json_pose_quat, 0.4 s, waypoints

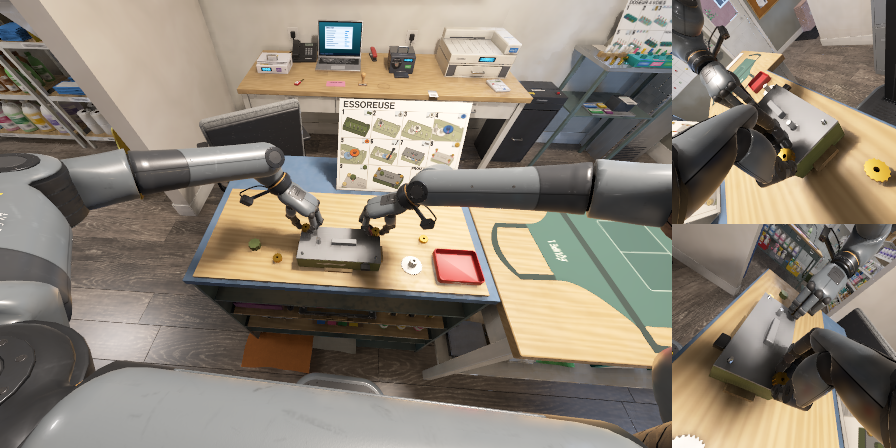R 531 -63 83, 1 -1 -100, 12 99 -1, 17, tips 16 29 123, 25 62 125, 6 63 124, -14 42 56. L 523 138 83, -1 0 -100, 19 98 0, 17, tips 17 -28 123, 25 -61 124, 6 -62 125, -13 -41 58. Base. Head 6 53. Camera 124 8 643, 60 6 -80, 10 -99 0
{"right": {"position": [0.531, -0.063, 0.083], "rotation": [0.003, 0.062, 0.998, -0.003], "gripper": 0.017, "thumb": [0.016, 0.029, 0.123], "index": [0.025, 0.062, 0.125], "middle": [0.006, 0.063, 0.124], "ring": [-0.014, 0.042, 0.056]}, "left": {"position": [0.523, 0.138, 0.083], "rotation": [0.004, -0.093, -0.996, 0.001], "gripper": 0.017, "thumb": [0.017, -0.028, 0.123], "index": [0.025, -0.061, 0.124], "middle": [0.006, -0.062, 0.125], "ring": [-0.013, -0.041, 0.058]}, "base": [0.000, 0.000, 0.000], "head": [0.105, 0.927]}

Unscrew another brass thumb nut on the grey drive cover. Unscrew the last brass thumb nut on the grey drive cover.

{"right": {"rotation": [-0.001, -0.215, 0.977, -0.001], "gripper": 0.003, "thumb": [0.018, 0.044, 0.119], "index": [0.024, 0.053, 0.122], "middle": [0.006, 0.055, 0.122], "ring": [-0.013, 0.042, 0.056]}, "left": {"position": [0.523, 0.140, 0.082], "rotation": [-0.001, 0.179, -0.984, 0.000], "gripper": 0.002, "thumb": [0.018, -0.042, 0.120], "index": [0.024, -0.055, 0.122], "middle": [0.006, -0.051, 0.121], "ring": [-0.013, -0.042, 0.056]}, "base": [0.000, 0.000, -0.001], "head": [0.109, 0.925]}
